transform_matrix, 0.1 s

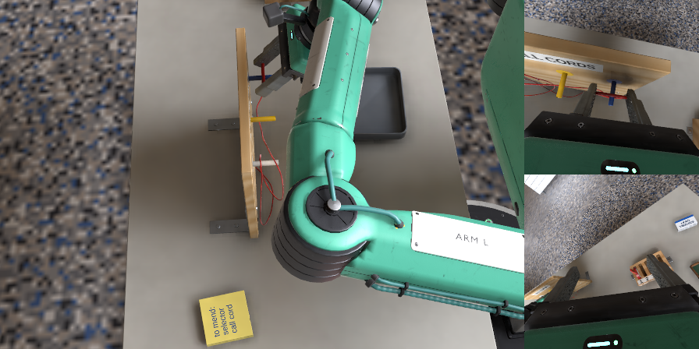R 344 -569 368, 77 4 -64, -27 -88 -38, 110. L 484 -212 190, 62 -4 -79, -6 -100 0, 48. Base. Camera 529 452 1122, -2 -46 -89, -99 11 -4
right matrix: 0.583 -0.274 0.765 0.344 -0.466 -0.884 0.038 -0.569 0.666 -0.378 -0.643 0.368; gripper: 0.110
left matrix: 0.786 -0.060 0.616 0.484 -0.047 -0.998 -0.037 -0.212 0.617 0.000 -0.787 0.190; gripper: 0.048
base: 0.000 0.000 0.000

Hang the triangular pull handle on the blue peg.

right matrix: 0.583 -0.274 0.765 0.344 -0.465 -0.885 0.037 -0.569 0.666 -0.378 -0.643 0.368
left matrix: 0.786 -0.060 0.616 0.491 -0.048 -0.998 -0.036 -0.213 0.617 -0.001 -0.787 0.187; gripper: 0.045
